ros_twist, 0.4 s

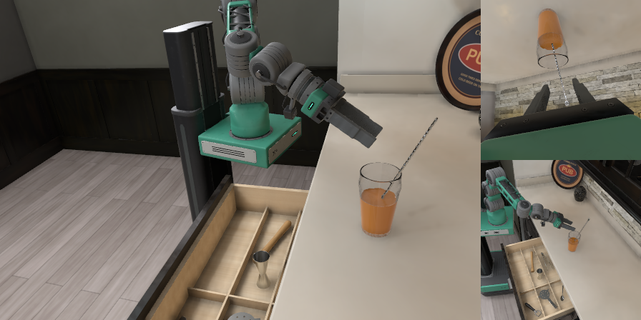R 581 -368 1140, 85 1 -52, -5 100 -7, 55. Camera 762 -1119 1491, -50 73 -46, 85 52 -9

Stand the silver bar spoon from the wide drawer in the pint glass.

twist: {linear: {x: -0.052, y: 0.001, z: 0.039}, angular: {x: 0.00, y: 0.01, z: 0.00}}
gripper: {position: 0.108}
